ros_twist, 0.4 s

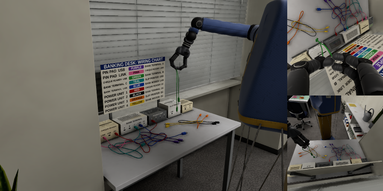R 676 -529 415, 38 21 -90, 72 55 42, 0, tips 0 -14 158, 15 2 159, -15 1 159. Camera 118 1081 721, 44 -85 -29, -89 -45 -2

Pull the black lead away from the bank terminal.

twist: {linear: {x: 0.000, y: 0.000, z: 0.000}, angular: {x: 0.00, y: 0.00, z: 0.00}}
gripper: {position: 0.000}
thumb: {thumb_x: 0.000, thumb_y: 0.000, thumb_z: 0.000}
index: {index_x: 0.000, index_y: 0.000, index_z: 0.000}
middle: {middle_x: 0.000, middle_y: 0.000, middle_z: 0.000}
